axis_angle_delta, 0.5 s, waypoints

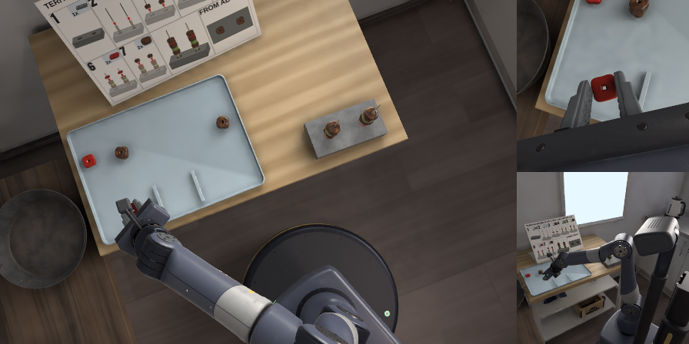R 575 165 903, 61 11 -79, 17 -98 0, 29. Base. Camera 360 -41 1869, 10 -7 -99, -66 -75 -1

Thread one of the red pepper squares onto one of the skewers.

position: -3.7 -10.4 5.5; rotation: -0.03 0.03 -1.00 6.3; gripper: 2.5
base: 0.0 0.0 0.0
